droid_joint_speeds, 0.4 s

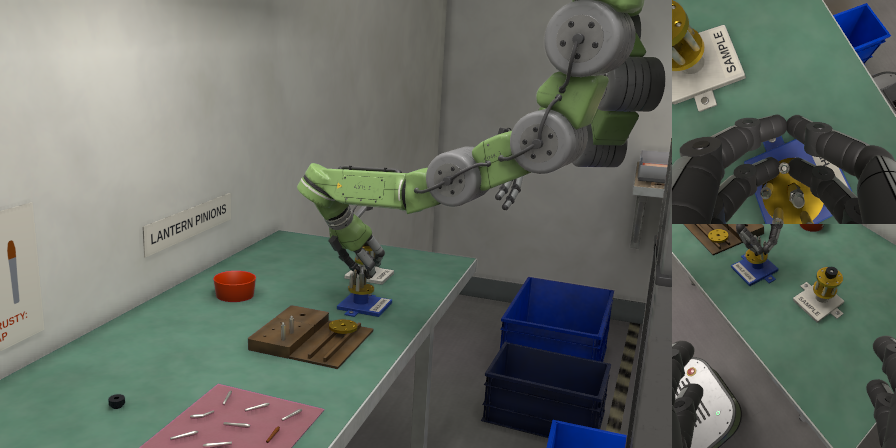R joints 66 -60 89 70 107 -147 45, 321 -317 1017, 52 53 -68, 76 -64 8, 126, tips 18 -74 147, 18 74 147, -18 74 147, -18 -74 147. L joints -12 17 33 36 73 -115 25, 510 -37 883, -25 -53 -81, -91 42 0, 0, tips 18 9 145, 18 -6 145, -18 -10 146, -18 11 146. Torso joints 803. Base. Camera 4 1413 1407, 36 -89 -27, -92 -38 2

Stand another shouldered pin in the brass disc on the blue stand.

[0.00, 0.00, 0.00, 0.00, 0.00, 0.00, 0.00, 0.00, 0.000, 0.000, 0.000, 0.000, 0.000, 0.000, 0.000, 0.000, 0.000, 0.000, 0.000, 0.000, 0.00, 0.00, 0.00, 0.00, 0.00, 0.00, 0.00, 0.89, 0.000, 0.016, 0.002, 0.000, -0.024, 0.005, 0.000, -0.026, 0.004, 0.000, 0.024, 0.005, 0.000, 0.000, 0.000, 0.000]
